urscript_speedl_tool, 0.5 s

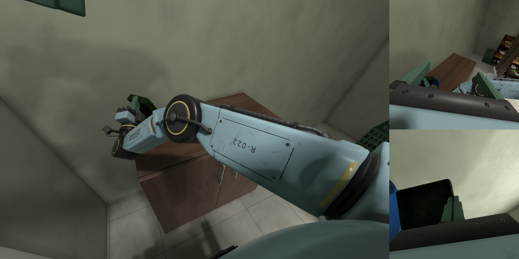R -235 297 513, -3 -35 94, -27 -90 -34, 2. L -186 -8 256, 56 31 76, 77 14 -62, 110. Camera 1298, 0 66 75, 100 0 0

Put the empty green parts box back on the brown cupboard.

speedl(in_tool([-0.040, 0.001, 0.059, 0.42, 0.00, 0.19]), a=5) # right
rq_move(255) # right
speedl(in_tool([0.000, 0.000, 0.000, 0.00, 0.00, 0.00]), a=5) # left
rq_move(0) # left
